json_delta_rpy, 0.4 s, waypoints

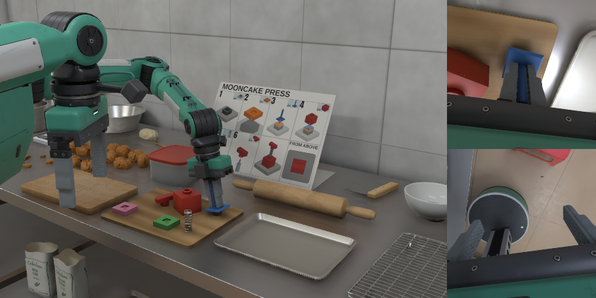R 460 -302 301, 0 0 -100, 0 -100 0, 110. L 574 242 44, 18 -9 -98, 87 -44 20, 11. Base. Camera 755 -973 575, -13 95 -30, 99 13 0

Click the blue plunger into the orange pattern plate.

{"right": {"position": {"x": 0.3, "y": -0.1, "z": 0.0}}, "left": {"position": {"x": 2.5, "y": -0.7, "z": 1.7}, "rotation": {"roll": 4.5, "pitch": 7.8, "yaw": 0.3}, "grip": 0.00}, "base": {"forward": 0.2, "left": 0.0, "turn_left": 0.0}}
